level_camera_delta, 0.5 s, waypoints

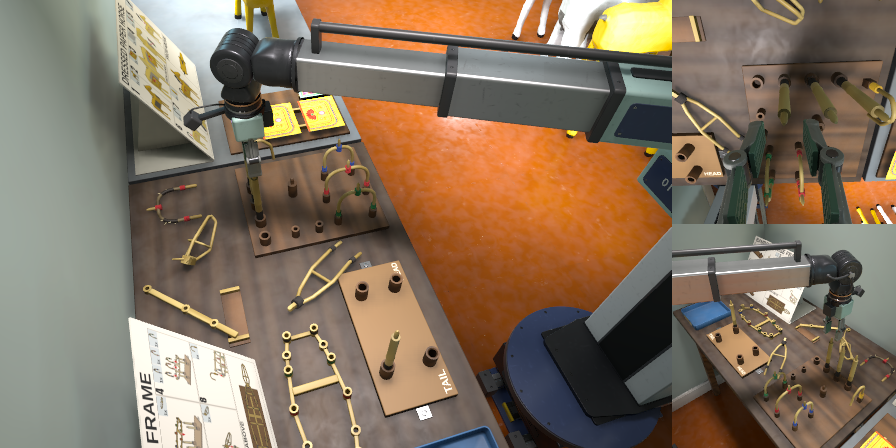R -145 688 693, 0 100 0, -29 0 96, 36. Base. Camera 884, 2 79 62, 100 -3 0

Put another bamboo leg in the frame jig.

R499569501
